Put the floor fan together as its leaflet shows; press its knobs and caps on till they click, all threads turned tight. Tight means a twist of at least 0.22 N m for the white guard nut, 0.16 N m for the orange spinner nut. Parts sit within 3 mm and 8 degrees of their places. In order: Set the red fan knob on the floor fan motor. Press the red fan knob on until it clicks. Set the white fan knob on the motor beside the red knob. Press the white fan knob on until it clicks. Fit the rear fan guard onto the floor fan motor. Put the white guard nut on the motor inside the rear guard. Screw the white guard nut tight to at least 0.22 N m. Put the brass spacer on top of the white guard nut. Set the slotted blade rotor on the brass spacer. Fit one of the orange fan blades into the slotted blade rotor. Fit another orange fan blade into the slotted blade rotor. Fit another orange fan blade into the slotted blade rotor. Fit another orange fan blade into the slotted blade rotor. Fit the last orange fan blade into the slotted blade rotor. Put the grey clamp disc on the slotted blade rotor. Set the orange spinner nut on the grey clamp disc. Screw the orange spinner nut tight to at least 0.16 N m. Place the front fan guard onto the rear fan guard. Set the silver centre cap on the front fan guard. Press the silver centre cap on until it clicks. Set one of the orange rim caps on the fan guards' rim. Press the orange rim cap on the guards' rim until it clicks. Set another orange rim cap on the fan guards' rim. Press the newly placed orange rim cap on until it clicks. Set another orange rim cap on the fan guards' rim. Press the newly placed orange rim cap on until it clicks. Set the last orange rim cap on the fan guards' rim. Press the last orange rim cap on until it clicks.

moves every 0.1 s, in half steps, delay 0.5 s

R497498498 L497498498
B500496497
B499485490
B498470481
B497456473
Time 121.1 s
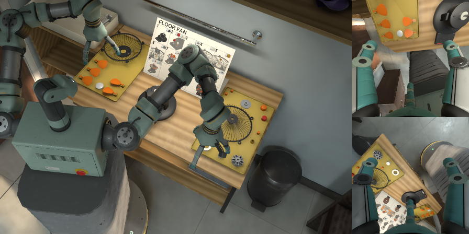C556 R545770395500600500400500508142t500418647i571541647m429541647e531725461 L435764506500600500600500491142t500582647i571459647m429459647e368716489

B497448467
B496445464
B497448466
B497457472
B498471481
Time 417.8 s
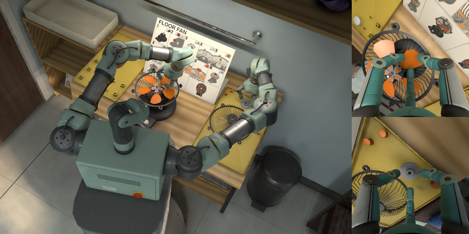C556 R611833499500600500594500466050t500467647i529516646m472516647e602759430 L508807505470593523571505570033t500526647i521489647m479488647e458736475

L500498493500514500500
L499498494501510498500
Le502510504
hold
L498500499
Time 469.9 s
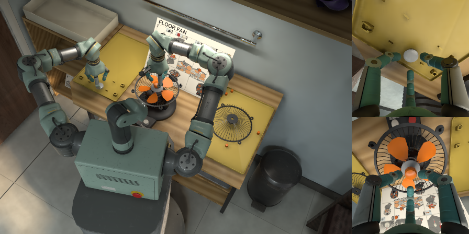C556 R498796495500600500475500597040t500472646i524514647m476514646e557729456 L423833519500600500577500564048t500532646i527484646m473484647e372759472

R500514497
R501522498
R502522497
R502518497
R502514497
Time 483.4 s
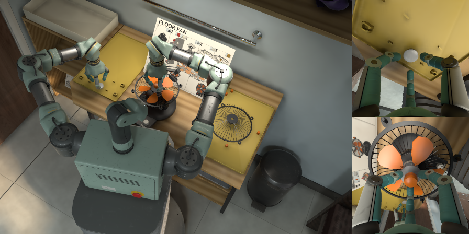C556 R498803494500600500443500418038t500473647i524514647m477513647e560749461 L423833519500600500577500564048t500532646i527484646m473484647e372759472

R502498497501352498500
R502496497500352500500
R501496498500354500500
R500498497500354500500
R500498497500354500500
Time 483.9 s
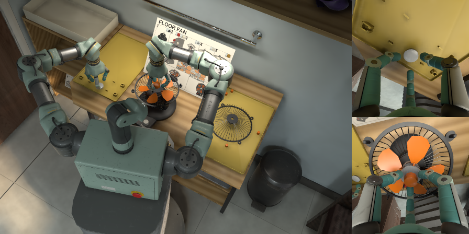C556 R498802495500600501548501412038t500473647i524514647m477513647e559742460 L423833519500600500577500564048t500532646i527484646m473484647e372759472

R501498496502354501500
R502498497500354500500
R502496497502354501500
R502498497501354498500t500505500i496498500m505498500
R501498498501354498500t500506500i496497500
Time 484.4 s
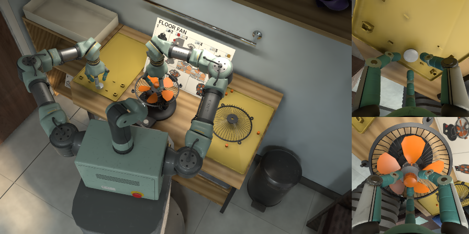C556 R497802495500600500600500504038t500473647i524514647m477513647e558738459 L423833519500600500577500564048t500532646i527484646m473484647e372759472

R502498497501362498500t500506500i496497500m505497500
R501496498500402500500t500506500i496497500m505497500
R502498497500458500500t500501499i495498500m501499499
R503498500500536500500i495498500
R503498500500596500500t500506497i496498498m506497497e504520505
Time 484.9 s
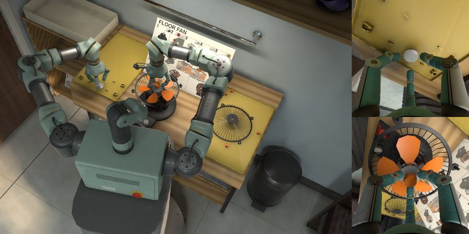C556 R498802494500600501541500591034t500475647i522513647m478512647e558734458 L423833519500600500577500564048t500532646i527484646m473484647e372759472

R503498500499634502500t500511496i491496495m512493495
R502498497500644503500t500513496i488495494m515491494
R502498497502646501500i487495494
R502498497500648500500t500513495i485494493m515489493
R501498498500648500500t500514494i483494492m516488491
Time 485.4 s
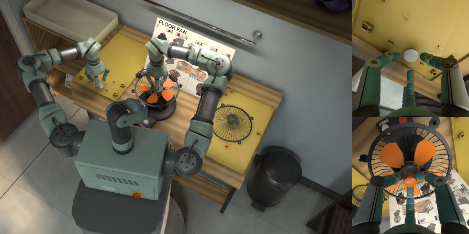C556 R497802494500600501503499600028t500478647i518509647m480511647e557732458 L423833519500600500577500564048t500532646i527484646m473484647e372759472

R501498498500648500500t500515493i482493491m517487490
R502498497500646500500
R502498497500648500500t500514494i482493491
R502496497500648503500
R502496497502648501500
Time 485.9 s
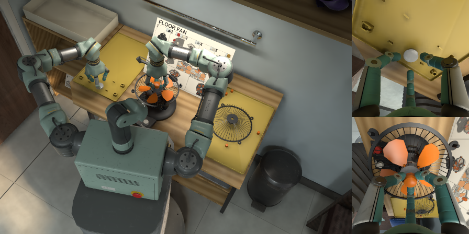C556 R498802494500600500590500544025t500480647i518509646m483511647e558736458 L423833519500600500577500564048t500532646i527484646m473484647e372759472

R501498496502646501500i482494491m516486490e502530507
R501498496500646500500
R500498497499648502500
R500498497499648502500
R500498497500648500500
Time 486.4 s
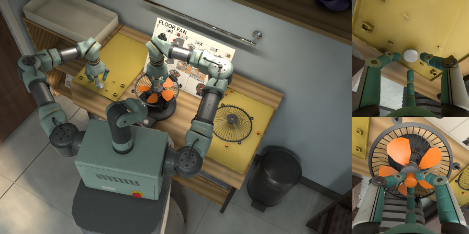C556 R498802495500600500579501438024t500481647i518509646m482511647e559740459 L423833519500600500577500564048t500532646i527484646m473484647e372759472

R500496497500646500500
R500496497500646500500
R500498497499648502500e494538508
R498498499499648502500
R498498499500648500500
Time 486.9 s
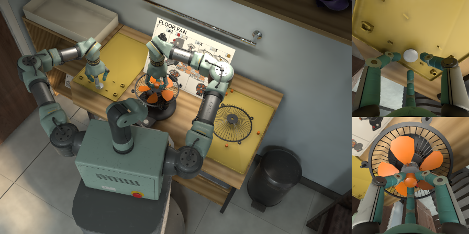C556 R498803494499600500479500402024t500481647i518509646m482511647e560745460 L423833519500600500577500564048t500532646i527484646m473484647e372759472

R498496499500646500500
R500498500500646500500i481495491m516485490
R500498500502646501500
R500496500502640501500
R500496500502598501500
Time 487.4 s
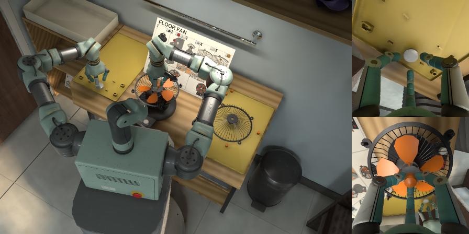C556 R498803494500600500403500476024t500480647i518509646m482511647e560752461 L423833519500600500577500564048t500532646i527484646m473484647e372759472

R502496501500550500500
R503496500500514500500
hold
hold
R504496501502498501500t500511495i487495493m513490493
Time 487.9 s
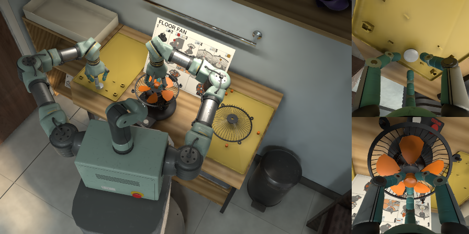C556 R497803494500600501433500575024t500480647i517510646m481510647e558759462 L423833519500600500577500564048t500532646i527484646m473484647e372759472

R504496501502488501500t500504499i495498498m505496498
R503496502502452501500t500499500i501500500m499500500e500496500
R503496502500408500500t500498500i502501500m498501500
R504498501500376500500t500497500i502502500m497502500
R503498500500364500500t500497500i503502500m497502500
R501498498502362501500t500495499i505503500m497503500
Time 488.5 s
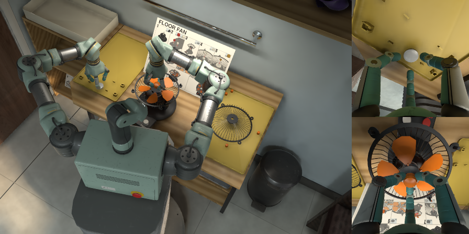C556 R497803494500600500444500583024t500480647i517510646m481510647e558760463 L423833519500600500577500564048t500532646i527484646m473484647e372759472

R501496496502362501500t500497499i505502499m498502499
R501496496503362500500i503501499
R502496497501364498500i501500500
R501498498501364498500i499500501
R501498498500364500500e496482499
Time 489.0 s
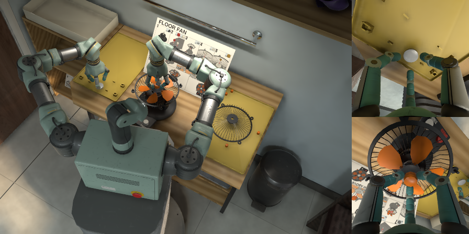C556 R498803495500600500406500533032t500476648i520512647m478511647e559756462 L423833519500600500577500564048t500532646i527484646m473484647e372759472

R500498497500362500500m501500500
R502496497500362500500
R502496497500364500500
R502496497502364501500
R502498497502364501500
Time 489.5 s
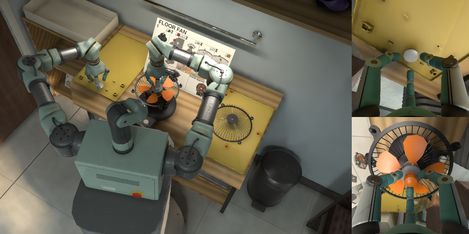C556 R498802495500600501424500435039t500473647i524514646m476513646e560749461 L423833519500600500577500564048t500532646i527484646m473484647e372759472

R502498497502362501500
R502498497501362498500
R501496498501362498500
R500496497501364498500
R500496497500364500500
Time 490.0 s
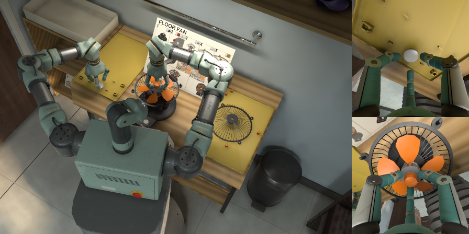C556 R498802495500600500517500402038t500473647i523514647m477513646e559744460 L423833519500600500577500564048t500532646i527484646m473484647e372759472

R502498497500364500500
R502498497500362500500
R502498497500362500500
R501496498500362500500
R501498498500364500500
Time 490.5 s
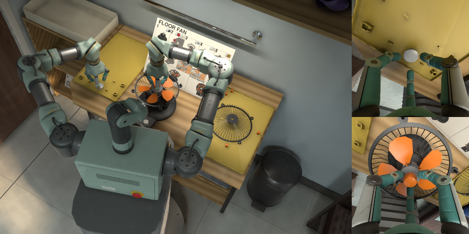C556 R498802495500600501594500465038t500473647i523514647m477513646e559738459 L423833519500600500577500564048t500532646i527484646m473484647e372759472

R501498498502364501500t500504500i496497499m503498500e497498500
R502498497502364501500t500505500i495497499m504498500
R502496497500370500500t500505500i495497500m504498500
R502496497500408500500t500505500i496497500m504498500
R501498498500462500500t500500499i501500500m504498500
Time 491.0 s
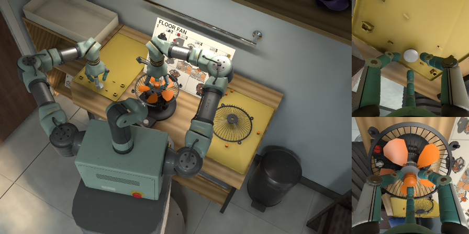C556 R498802494500600500577500563038t500473647i523514647m477513646e558735458 L423833519500600500577500564048t500532646i527484646m473484647e372759472

R501498498500538500500t500502499i498499499m501499499
R501498498500596500500t500507497i492495496m507496496
R502498497500634500500t500512496i486492494m512493494
R502498497500644500500i488493495m511493495
R502496497500646500500i488494495m511493495
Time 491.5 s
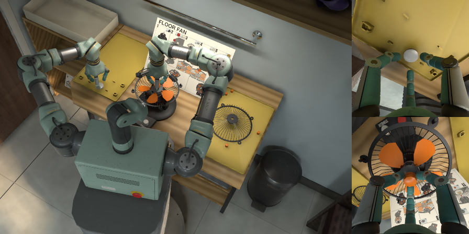C556 R498802494500600500491500600029t500477647i519511647m481511647e557733458 L423833519500600500577500564048t500532646i527484646m473484647e372759472

R502496497500648500500t500511495i486493493m512491493e502524507
R502496497500648500500t500512495i484492492m514490492
R502498497500648500500m515490492
R501496498500646500500t500513495
R500496497500648500500m515490492
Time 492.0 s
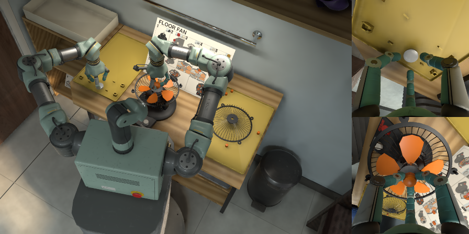C556 R498802495500600500551500586026t500479646i518510646m482511646e558734458 L423833519500600500577500564048t500532646i527484646m473484647e372759472

R500496497500648500500
R501496498500648500500
R501496498500646500500
R500496497502648501500
R500496497502648501500
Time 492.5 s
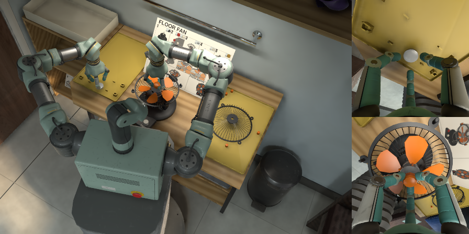C556 R498803495500600500600500492025t500479646i517510646m482511646e559738459 L423833519500600500577500564048t500532646i527484646m473484647e372759472

R500496497500648503500e502536507
R501496498499646502500i484491491m515488491
R501496498499646502500
R501496498500648500500
R500496500500648500500
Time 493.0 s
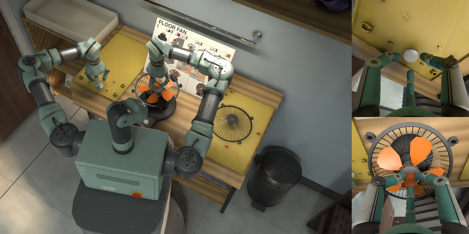C556 R498803495500600500536500407025t500480646i517511646m482511646e559742460 L423833519500600500577500564048t500532646i527484646m473484647e372759472

R500496500500648500500
R500496500500646500500
R500496500502648501500i483492492
R500496500502648501500
R503496500502648501500e494542505
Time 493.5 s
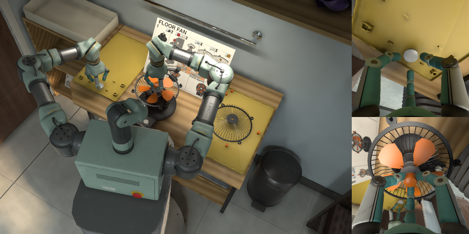C556 R498803494500600500432500426025t500480646i518510646m482511646e560749461 L423833519500600500577500564048t500532646i527484646m473484647e372759472

R503496500502638501500
R503496500502598501500
hold
R503496500500514500500t500512494i483493491m514488491
hold
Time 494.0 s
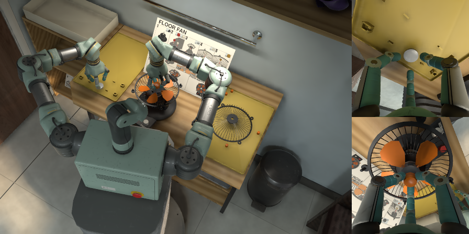C556 R498803494500600500404500529025t500480647i518510646m483511646e559755462 L423833519500600500577500564048t500532646i527484646m473484647e372759472

hold
Rt500509496i487495494m511491494
R503496500502488501500t500503499i496498499m504497499
R503496500502450501500t500499500i501500500m500501500
R504496498503406500500t500498500i502501500m498502500
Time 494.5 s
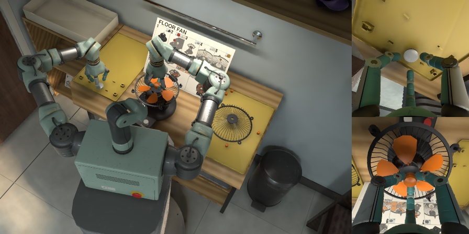C556 R497803494500600500442500581025t500480647i518510646m482511646e558761462 L423833519500600500577500564048t500532646i527484646m473484647e372759472

R504496498501374498500t500498500i503502500m497502500
R502496497501362498500t500497500i503502500m497502500
R501498498500362500500
R501498498500362500500
R502498497500362500500i501500500m499501500
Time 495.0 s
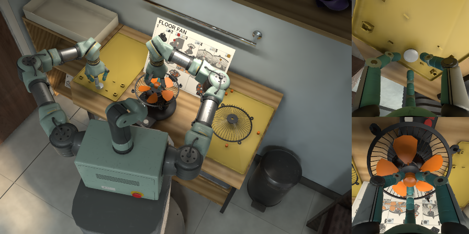C556 R497803494499600500436500577027t500478647i518511646m481510647e558760462 L423833519500600500577500564048t500532646i527484646m473484647e372759472

R501496496500360500500i501500500
R502496497502360501500t500499500
R501498498502360501500m499500500e496482499
R501498498502362501500
R502498497501362498500
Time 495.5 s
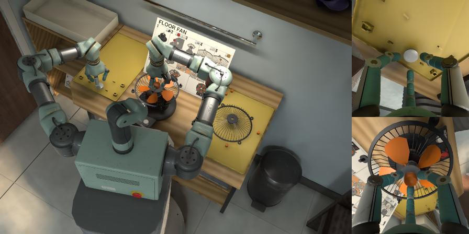C556 R498803495500600500401500488035t500474647i522513647m478513647e559752461 L423833519500600500577500564048t500532646i527484646m473484647e372759472

R502496497501360498500i501500500
R501496496501360498500
R500498497500360500500
R501498498500362500500
R501498498500360500500
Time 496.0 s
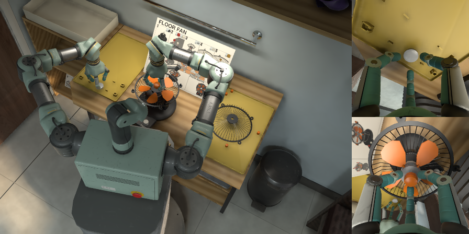C556 R498803495499600500462500408037t500473647i523513647m477513647e560747460 L423833519500600500577500564048t500532646i527484646m473484647e372759472

R502496497502360501500
R502498497502360501500
R502496497500362500500
R502498497500362500500
R500498497501368498500
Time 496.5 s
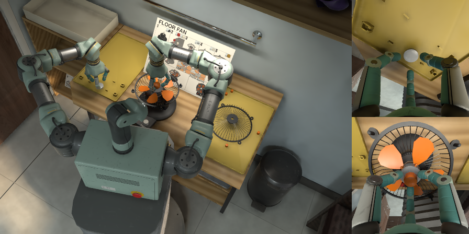C556 R498803495500600500562500421038t500473647i523513647m477513647e559741459 L423833519500600500577500564048t500532646i527484646m473484647e372759472

R501498498502408501500
R502498497500452500500
hold
hold
hold
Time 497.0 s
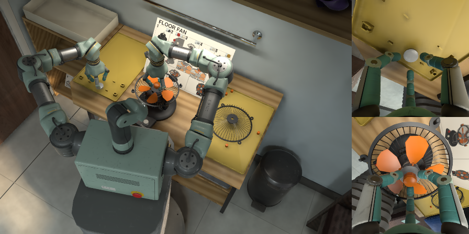C556 R498802495500600500599500515038t500473647i524513647m477513647e558736458 L423833519500600500577500564048t500532646i527484646m473484647e372759472

R500498497500502500500t500505500i496498500m504498500
R500498497500504500500t500506500i495498500
Rt500506500i495498500m504498500
R501498496502510501500t500506500i495497500m504497500
R502498497502544501500t500501500i495497500m501500500e502514504
R502498497500586500500t500504498i496497498m505497498
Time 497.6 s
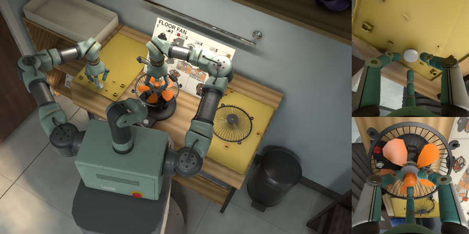C556 R498803495500600500584500554038t500473647i524513647m477513647e558735458 L423833519500600500577500564048t500532646i527484646m473484647e372759472

R502498497500620500500t500509495i489494494m511493494
R502498497500632500500t500514493i484492490m516489491
R500496497500636500500i483492491
R500496497499636502500m514489492
R500496497499636502500e500526507
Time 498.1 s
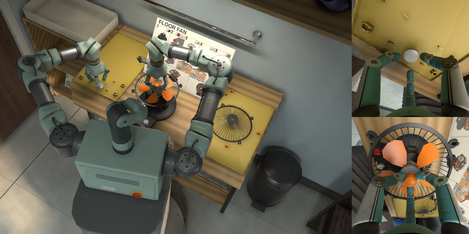C556 R497802494500600501589500546028t500479648i519511648m480512647e558735458 L423833519500600500577500564048t500532646i527484646m473484647e372759472

R501496496500636500500i484492492m514488492
R501496496500636500500
R500496497500630500500
R500496497500606500500
R500496497500578500500
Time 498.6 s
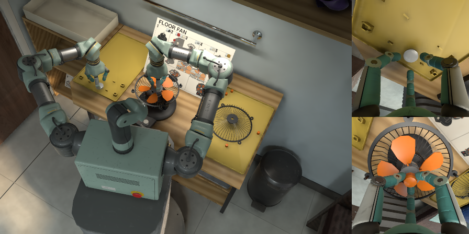C556 R498803495500600500589500454025t500480646i518510646m482512646e559739459 L423833519500600500577500564048t500532646i527484646m473484647e372759472

R500496497500558500500
R500496497502552501500
R500496497502550501500
R500496497500550500500
R500496497500550500500
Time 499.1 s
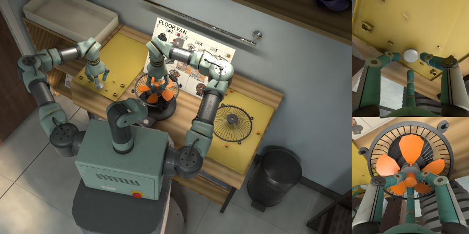C556 R498803494500600500511500401025t500480646i518510646m482511646e559743460 L423833519500600500577500564048t500532646i527484646m473484647e372759472

R500496497500550500500
R500496497502550501500
R501496498500550500500
R501496498500550500500i484493492m513487492e496518505
R500496500500550500500
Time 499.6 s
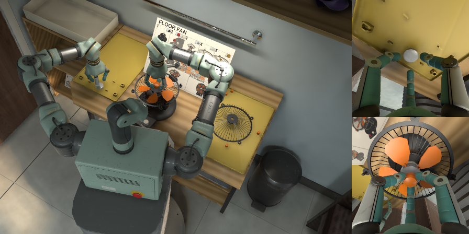C556 R498803494500600500470500405025t500480646i518510646m482511646e560745460 L423833519500600500577500564048t500532646i527484646m473484647e372759472

R501496498500550500500
R501494498502550501500
R501494498500548500500
R500496500500548500500
R500496500500550500500
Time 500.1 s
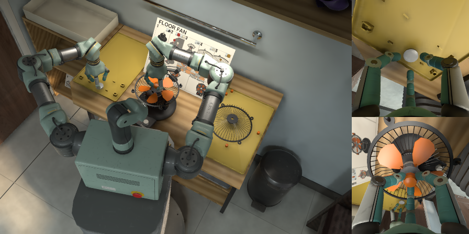C556 R498803494500600500436500423025t500480646i518510646m482511646e560747461 L423833519500600500577500564048t500532646i527484646m473484647e372759472

R501494498502550501500
R501494498502550501500
R501496498500550500500
R501496498500550500500
R501494498500550500500
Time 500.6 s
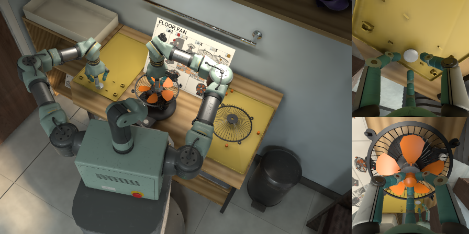C556 R498803494500600500412500452025t500480646i517510646m482511646e560750461 L423833519500600500577500564048t500532646i527484646m473484647e372759472

R501494498500550500500
R501494498500550500500
R501496498500550500500
R501496498500548500500i482495491m511485492
R501496496500540500500
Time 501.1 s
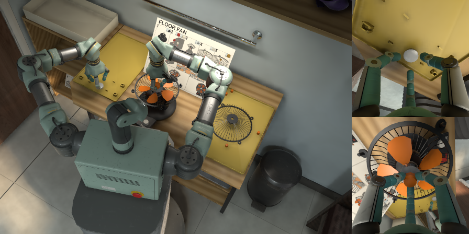C556 R498803494500600500401500489025t500480646i518510646m482511646e560753461 L423833519500600500577500564048t500532646i527484646m473484647e372759472

R501494496500530500500i480497491m510484492
R502498497500490500500
hold
Ri480498491m509483492
hold
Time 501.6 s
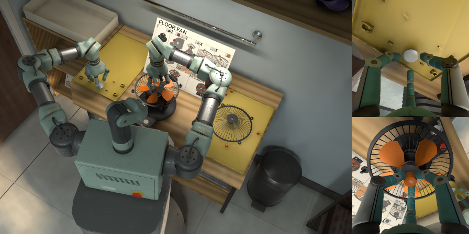C556 R498803495500600500403500526025t500480646i519508646m484512646e559755462 L423833519500600500577500564048t500532646i527484646m473484647e372759472

hold
Rt500508497i489497496m508492496
R504492498t500501499i498499499m501498499
R514468495500504500500t500499500i501501500m499501500
R530444490500506500500t500497500i502501500m498500500
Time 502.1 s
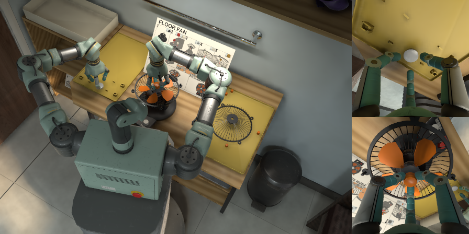C556 R498803494500600500404500527025t500480646i518509646m482511646e559755462 L423833519500600500577500564048t500532646i527484646m473484647e372759472

R571446477500512500500t500496500i502501499m497501500
R610474464500516500500t500493500i504503499m495503500
R639502458500520500500t500486500i512508500m487507500
R646512455500520500500t500479500i518511500m481510500
R645518457500520500500t500475500i522514500m477513500
R641526456500520500500t500474500i524514500m476514500
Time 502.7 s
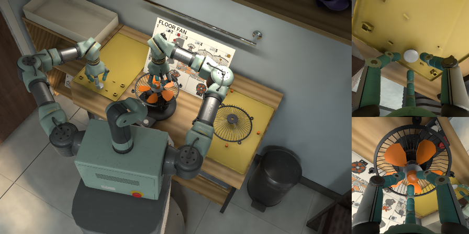C556 R500797494500600500404500529030t500478646i521511647m481512646e561752461 L423833519500600500577500564048t500532646i527484646m473484647e372759472

R637538458500520500500t500473500i524515500m475514500
R634548459498522499500t500475500i525514500m475514500
R633554460498522499500t500482500i519511499m482511499
R634558459498522499500i511506499m490506499
R633558460500520500500t500494500
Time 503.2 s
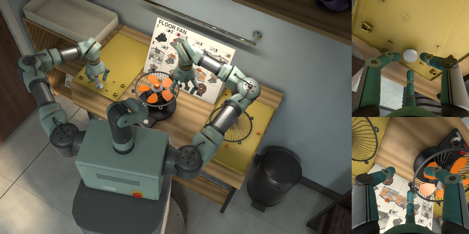C556 R530798486500600501409499543080t500451647i541523647m459524647e584752448 L423833519500600500577500564048t500532646i527484646m473484647e372759472

R633558460500520500500t500497500
R629556463500520500500
R620556464501518498500
R596554471501516498500
R568546478501512498500
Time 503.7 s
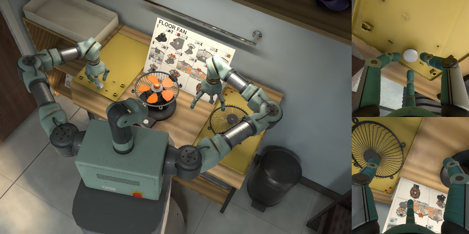C556 R560810477500600500418500557142t500420647i571541646m429541646e604760427 L423833519500600500577500564048t500532646i527484646m473484647e372759472

R535530489
hold
hold
hold
hold
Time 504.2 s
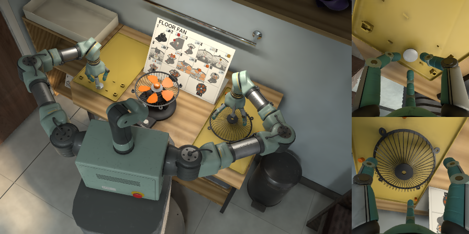C556 R586823470499600500426499568142t500418647i571541646m429541646e615766406 L423832519500600500577500564048t500532646i527484646m473484647e372759472

hold
R497496498500502500500
R496498499
hold
hold
hold
